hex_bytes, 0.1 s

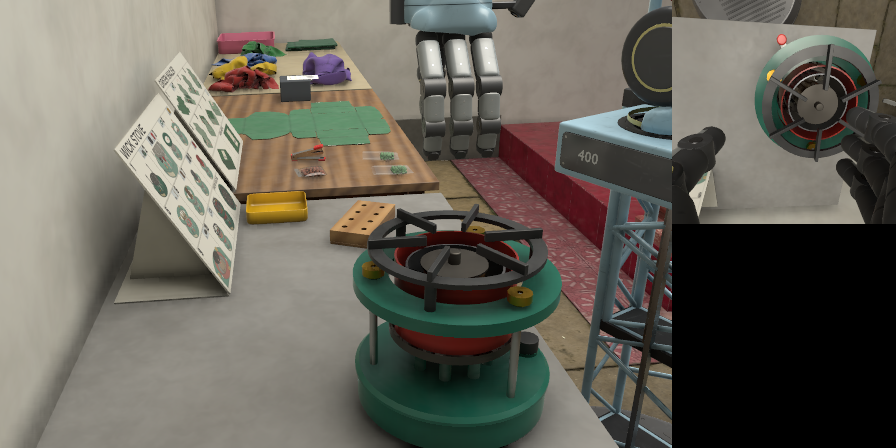R 125 205 776, 1 100 -7, 8 -7 -99, 120, tips 0 -73 176, 30 70 178, 0 70 178, -30 70 178. Base. Camera 540, -1 39 92, 100 3 0

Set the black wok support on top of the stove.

80180579A8537FE7FE35B800800800800800800800800800800800800800800800
